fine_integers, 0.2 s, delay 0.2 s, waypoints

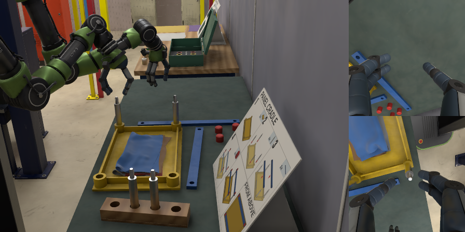R 362 199 182, -4 -1 -100, -99 14 3, 42, tips 0 -30 145, 12 29 147, -12 29 146. L 490 457 131, 0 -1 -100, 56 83 -1, 60, tips 0 39 145, 12 -38 146, -12 -38 147. Base. Camera 671 -1145 668, -7 91 -40, 100 6 -4
36158,19885,18160,20333,-23485,-230,4173,0,-2979,14526,1152,2890,14673,-1151,2917,14609,48956,45650,13147,-9268,-30005,95,6027,0,3931,14549,1151,-3785,14647,-1151,-3827,14668,0,0,0

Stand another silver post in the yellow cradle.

37454,14953,18160,19597,-24301,-78,4165,0,-2987,14521,1152,2929,14590,-1152,2928,14602,48965,45558,13184,-9371,-29975,80,6106,0,3958,14551,1152,-3881,14630,-1151,-3863,14671,-13,-37,-1
